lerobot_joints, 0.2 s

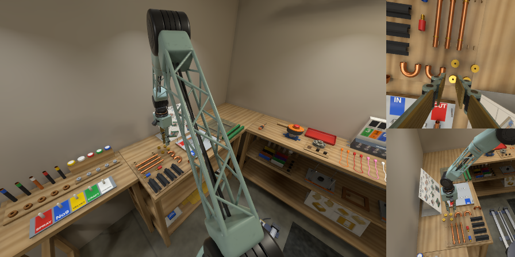R joints 21 42 99 -1 39 -109, 780 -290 112, 0 -1 -100, 100 -1 0, 27. Torso joints 158. Base. Camera 43 147 759, 60 -60 -53, -71 -71 0
{"j1.pos": 20.9, "j2.pos": 42.3, "j3.pos": 98.5, "j4.pos": -1.0, "j5.pos": 38.8, "j6.pos": -109.2, "grip.pos": 15, "t1.pos": 158.1, "forward.pos": 0.0, "left.pos": 0.0, "turn_left.pos": 0.0}

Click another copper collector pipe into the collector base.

{"j1.pos": 16.7, "j2.pos": 41.6, "j3.pos": 100.4, "j4.pos": 0.3, "j5.pos": 38.1, "j6.pos": -106.2, "grip.pos": 15, "t1.pos": 158.1, "forward.pos": 0.0, "left.pos": 0.0, "turn_left.pos": 0.0}
